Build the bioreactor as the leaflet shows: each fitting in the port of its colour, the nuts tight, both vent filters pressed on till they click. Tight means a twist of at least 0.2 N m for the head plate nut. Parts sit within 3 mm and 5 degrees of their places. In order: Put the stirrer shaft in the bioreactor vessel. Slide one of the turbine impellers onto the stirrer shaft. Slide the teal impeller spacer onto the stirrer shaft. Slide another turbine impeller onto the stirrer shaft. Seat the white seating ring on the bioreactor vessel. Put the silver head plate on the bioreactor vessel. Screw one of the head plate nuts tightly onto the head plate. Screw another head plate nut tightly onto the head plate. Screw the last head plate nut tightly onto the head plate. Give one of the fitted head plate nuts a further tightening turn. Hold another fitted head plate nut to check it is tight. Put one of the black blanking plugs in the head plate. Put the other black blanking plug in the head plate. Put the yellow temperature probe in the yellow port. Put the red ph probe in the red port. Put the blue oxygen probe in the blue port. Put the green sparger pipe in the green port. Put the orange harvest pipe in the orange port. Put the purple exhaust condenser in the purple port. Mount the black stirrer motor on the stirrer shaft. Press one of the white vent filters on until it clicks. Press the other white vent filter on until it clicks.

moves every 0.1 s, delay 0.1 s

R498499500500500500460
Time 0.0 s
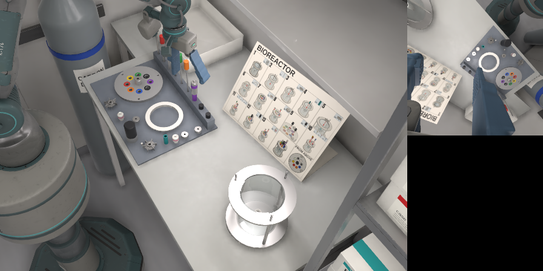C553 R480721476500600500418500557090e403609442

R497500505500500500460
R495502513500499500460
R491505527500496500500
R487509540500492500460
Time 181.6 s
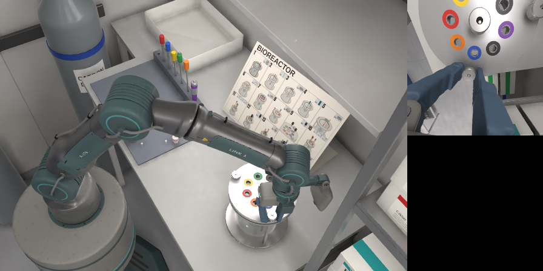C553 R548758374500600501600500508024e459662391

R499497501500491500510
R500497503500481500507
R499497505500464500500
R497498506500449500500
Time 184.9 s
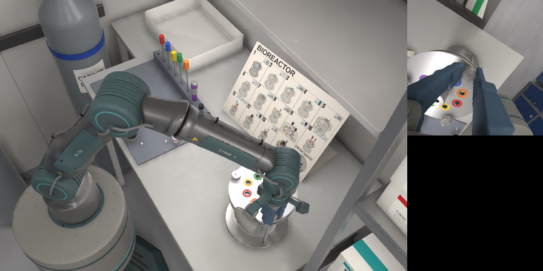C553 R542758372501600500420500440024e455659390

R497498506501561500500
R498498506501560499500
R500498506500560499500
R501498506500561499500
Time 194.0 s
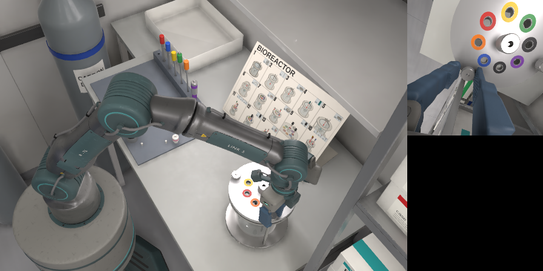C553 R547758376500600500565500576031e458662392

R491498502500439501500
R491498500500440501500
R491499499500440500500
R491499497501439500500
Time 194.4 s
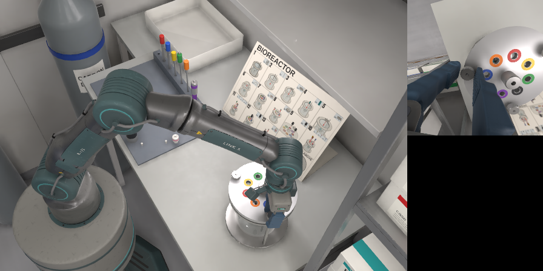C553 R544758377500600500486500599031e456660392

R492498496500439500500
R493499494500439500500
R494499494500440500500
R495499493500440500500
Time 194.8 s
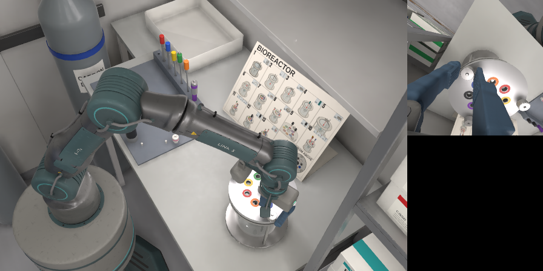C553 R541758376501600500416501554031e454659392

R497498492500440500500
R499498492499439500500
R500498492499439500500
R502499493500439500500
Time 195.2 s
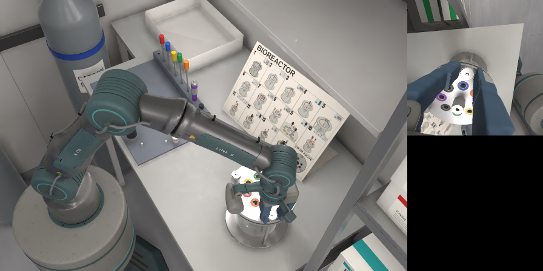C553 R541758373501600500404501473031e453658391

R503499494500441500500
R503499496500449500500
R503498498499461500500
R501498499500478499500
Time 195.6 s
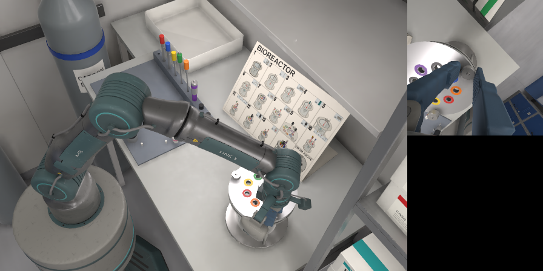C553 R543758371500600501450501414031e455660390

R500499499500491499500
hold
hold
R499498500500501500500
R498498500
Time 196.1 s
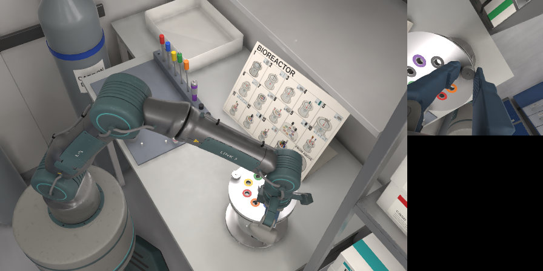C553 R543758370501600501462501408031e455660390

R498498501500507500483
R497499502500518500500
R496499503500534500500
R495499504500548500500
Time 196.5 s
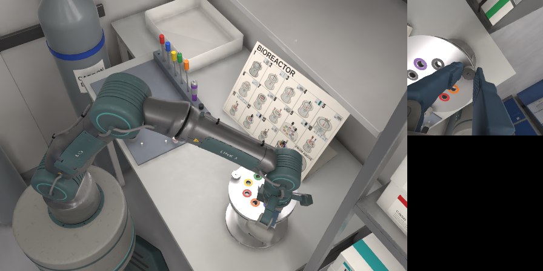C553 R543758371501600500452501412026e455660390

R495499505500557500500
R495499505500560500500
R497499506501560500500
R498499506501560499500
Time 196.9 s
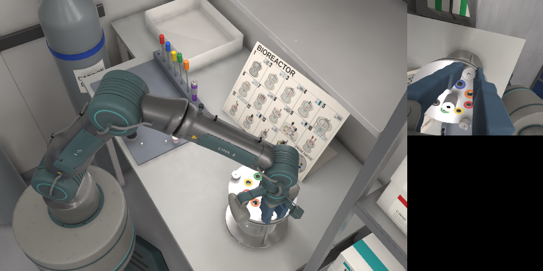C553 R542758373500600499405500468025e454659391

R499498506501560499500
R500498505500561499500
R501498505501561500500
R502498504501560499500
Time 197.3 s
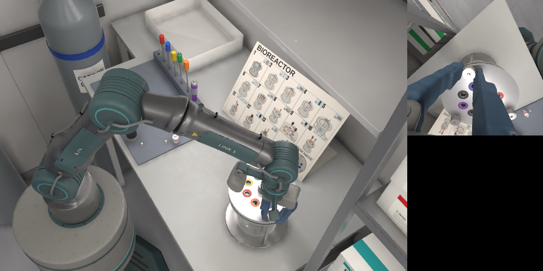C553 R542758375500600499413500549025e454659392

R503498503500560499500
R503498503500560499500
R504498501500561499500
R504498500500561499500
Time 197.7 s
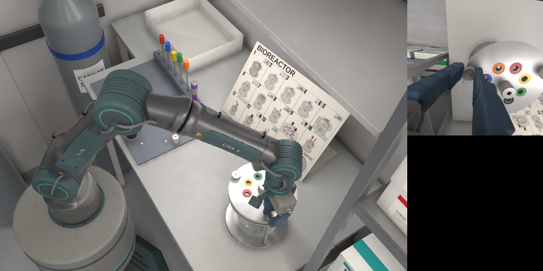C553 R544758377500600500479500598024e456660392

R504498499499561500500
R503498497499560500500
R503498496499560500500
R502498495499561499500
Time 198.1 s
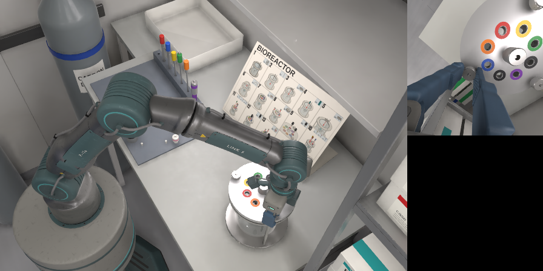C553 R547758376499600501559500580024e458661392

R500498496499550499500
R499498497499531500500
R498498499500516500500
R498498499500511500500
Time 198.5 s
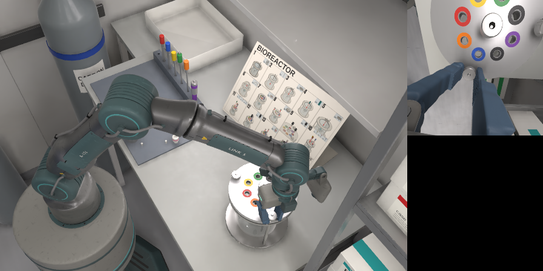C553 R548758374500600501597500526024e459662391

R498498499500510500500
R498498499500509500500
R498498499500507500500
R498498500500504500500
